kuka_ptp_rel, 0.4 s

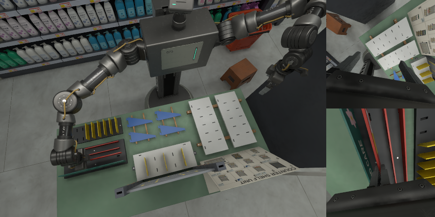R joints 92 60 -112 55 -73 12 -4, 501 -652 86, 0 -1 -100, -100 0 0, 4. L joints 158 50 -135 126 -78 38 -161, 381 379 378, 0 0 -100, 71 -70 0, 110. Torso joints 695. Base. Camera 667 -220 1109, -35 8 -93, 23 97 -1

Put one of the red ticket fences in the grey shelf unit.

R: PTP_REL {A1 3.62, A2 2.47, A3 -0.31, A4 23.57, A5 -0.12, A6 -5.69, A7 19.90}
R: GRIP(0.1)
L: PTP_REL {A1 -0.31, A2 -0.02, A3 0.00, A4 0.08, A5 0.21, A6 -0.26, A7 0.20}
SET_torso({t1 1.8})
